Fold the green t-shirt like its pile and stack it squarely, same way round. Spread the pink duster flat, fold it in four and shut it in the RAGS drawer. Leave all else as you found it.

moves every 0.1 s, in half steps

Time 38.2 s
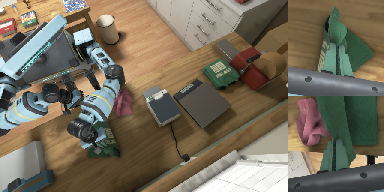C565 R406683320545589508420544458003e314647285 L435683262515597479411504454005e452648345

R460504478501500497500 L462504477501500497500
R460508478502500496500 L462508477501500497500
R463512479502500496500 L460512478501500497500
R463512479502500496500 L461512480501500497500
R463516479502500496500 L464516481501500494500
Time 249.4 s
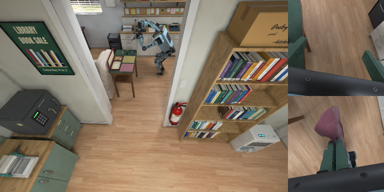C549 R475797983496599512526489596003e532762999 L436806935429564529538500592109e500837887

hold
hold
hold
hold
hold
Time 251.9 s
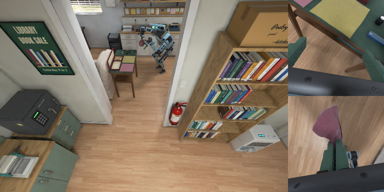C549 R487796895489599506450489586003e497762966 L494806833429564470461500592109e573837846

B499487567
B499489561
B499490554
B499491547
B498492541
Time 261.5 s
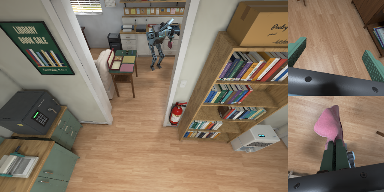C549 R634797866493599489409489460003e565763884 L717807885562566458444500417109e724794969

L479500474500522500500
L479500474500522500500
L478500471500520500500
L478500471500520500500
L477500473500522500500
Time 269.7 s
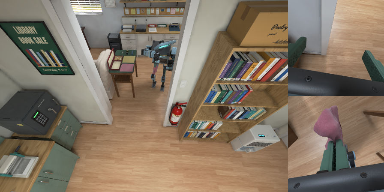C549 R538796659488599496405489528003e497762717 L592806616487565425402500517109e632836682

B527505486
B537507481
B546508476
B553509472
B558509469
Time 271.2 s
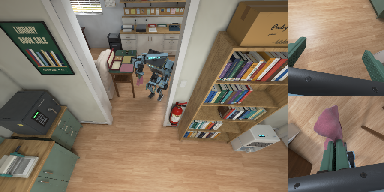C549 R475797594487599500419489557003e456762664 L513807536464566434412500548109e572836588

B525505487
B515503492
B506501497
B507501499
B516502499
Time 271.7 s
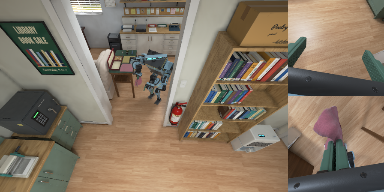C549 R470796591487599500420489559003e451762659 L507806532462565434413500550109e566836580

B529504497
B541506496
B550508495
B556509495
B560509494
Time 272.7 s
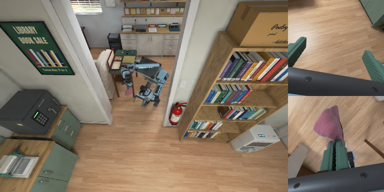C549 R436797540488599501422489562003e422762613 L470807480460566436415500553109e533836529

B545507496
B537505496
B526504497
B515502499
B506501500
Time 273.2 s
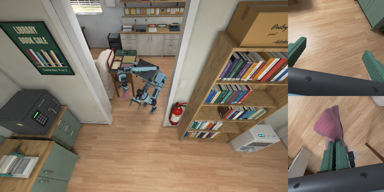C549 R427797528488599502423489563003e412762598 L461807467459566436416500554109e523836513

B508500502
B519500504
B532500507
B544500508
B552500510
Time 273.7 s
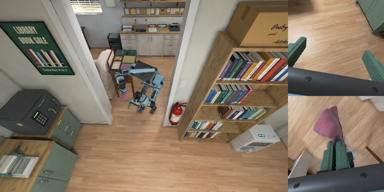C549 R420796514487599501422489561003e405762586 L455806454461565435415500552109e517836503

B558500512
B562501513
B565501513
B565500513
B562500512
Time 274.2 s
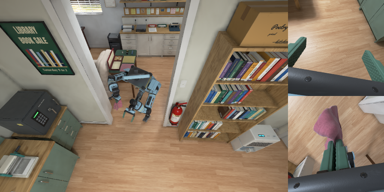C549 R405797482487599500419489557003e387762554 L443807424464566434412500548109e502836476

B557500511
B550501510
B542501509
B531500507
B520500504
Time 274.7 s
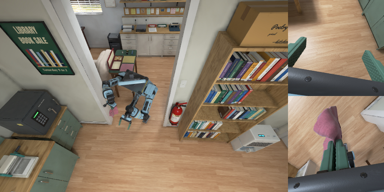C549 R395797460487599500417489555003e374762529 L435807403466566433411500545109e492836456

B509500502
B506499504
B512498512
B524497523
B535496532
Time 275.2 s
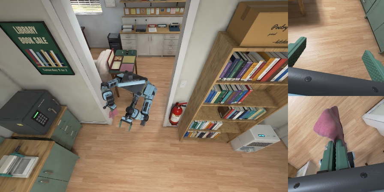C549 R397796450487599499414489550003e371762519 L439806395470565431409500540109e492836450

B545496540
B552496547
B558495554
B562495557
B566495561
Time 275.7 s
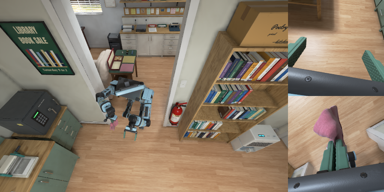C549 R405796411488599497406489533003e367762477 L457806366484565426402500522109e498836432

B566495561
B566495561
B562496558
B558496555
B553496549
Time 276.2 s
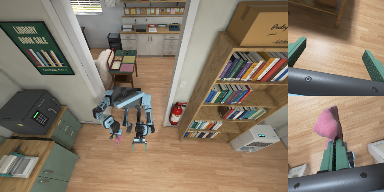C549 R424797371489599494401489511003e372762426 L485807338500566424400500500109e510836411

B546496543
B537496535
B528497527
B518498517
hold
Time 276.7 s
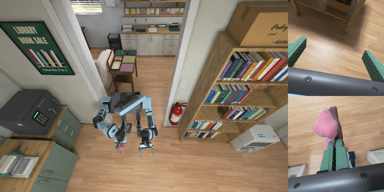C549 R436797353489599493401489501003e380762399 L500807327508566425401500489109e519836401

hold
hold
hold
hold
hold
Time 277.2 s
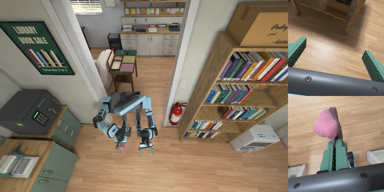C549 R435797354489599493401489501003e380762399 L499807327508566425401500489109e519836402

hold
hold
hold
hold
hold
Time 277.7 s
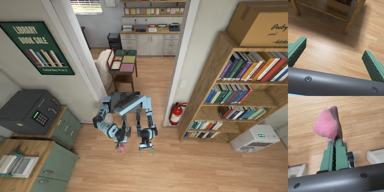C549 R435797354489599493401489501003e380762398 L499807327508566425401500489109e519836401

hold
hold
hold
hold
hold
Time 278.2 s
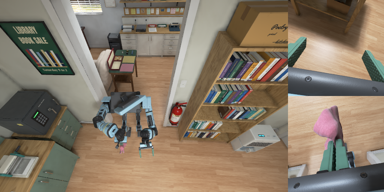C549 R435797354489599493401489501003e380762398 L500807327508565425401500489109e519836401

hold
hold
hold
hold
hold
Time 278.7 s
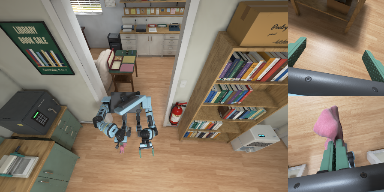C549 R435797354489599493401489501003e380762398 L500807327508565425401500489109e519836401

hold
hold
hold
hold
hold
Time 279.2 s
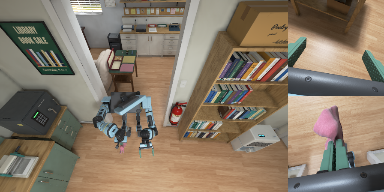C549 R435797354489599493401489501003e380762398 L500807327508565425401500489109e519836401

hold
hold
hold
hold
hold
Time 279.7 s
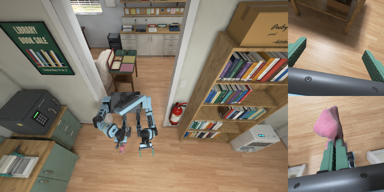C549 R435797354489599493401489501003e380762398 L499807327508565425401500489109e519836401

hold
hold
hold
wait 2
B503500502
B511499507
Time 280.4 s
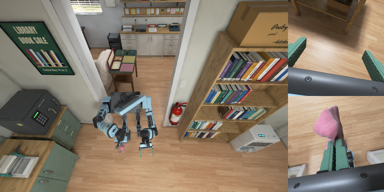C549 R436796353489599493401489500003e380762398 L500806327509565425401500489109e519836401

B520499514
B530498520
B538498525
B545498530
B552498535
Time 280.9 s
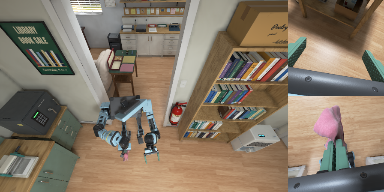C549 R448796334490599492401489491003e387762376 L515806314516565426402500480109e526836391

B558498538
B563498541
B565498544
B567498546
B569498546
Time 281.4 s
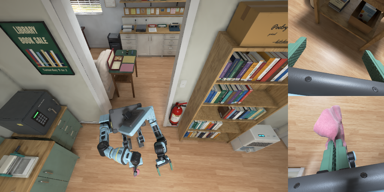C549 R475796302492599490404489475003e407762335 L544806293528565430407500464109e542836371

B568498545
B566498544
B564499543
B559499540
B553498536
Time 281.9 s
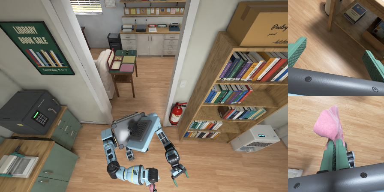C549 R507797274493599489409489460003e435762296 L576807277538566435414500449109e561836354

B547498532
B540498527
B532498521
B524498516
B515499510
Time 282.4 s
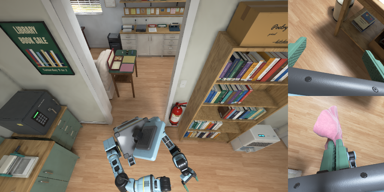C549 R525797262494599489413489452003e453762275 L594807271544566439418500442109e574836345

hold
hold
hold
hold
hold
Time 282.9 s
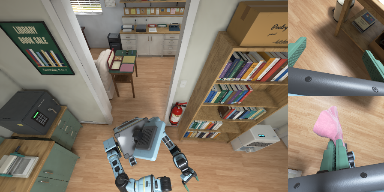C549 R525797262494599489413489452003e455762274 L594807271544565439419500442109e574836345

hold
hold
hold
hold
hold
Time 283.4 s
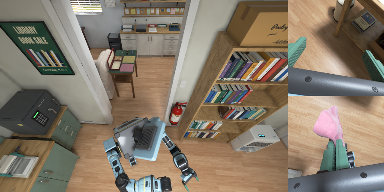C549 R525797262494599489413489452003e455762274 L594807271544566439419500442109e574836345

hold
hold
hold
hold
hold
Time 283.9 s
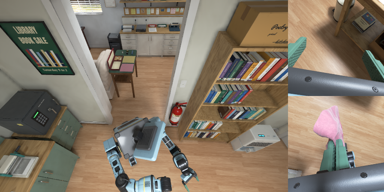C549 R525797262494599489413489452003e455762274 L594807271544566439419500442109e574836345

hold
hold
hold
hold
hold
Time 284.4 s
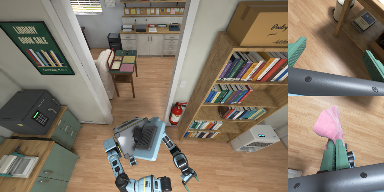C549 R525797262494599489413489452003e455762274 L594807271544565439419500442109e574836345

hold
hold
hold
hold
hold
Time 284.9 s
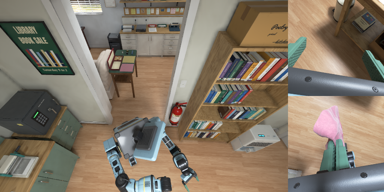C549 R525797262494599489413489452003e455762274 L594807271544565439419500442109e574836345

hold
hold
hold
hold
B500500496
B501500490
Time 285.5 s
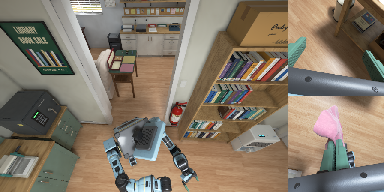C549 R525797262494599489413489452003e454762274 L594807270544565438418500442109e574836344

B502499484
B503499477
B504499470
B506498464
B506498458
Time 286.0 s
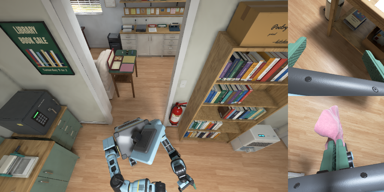C549 R513796255493599489409489461003e444762273 L582807256538565434413500450109e570836332

B507498452
B507497447
B508497441
B509497437
B510497433
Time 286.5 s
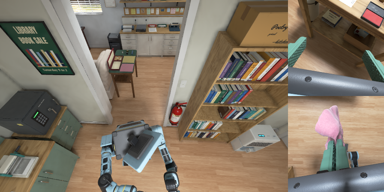C549 R484796242491599491402489481003e420762275 L552807229523566428405500470109e556836305

B510497429
B510496425
B511496422
B511496420
B511496417
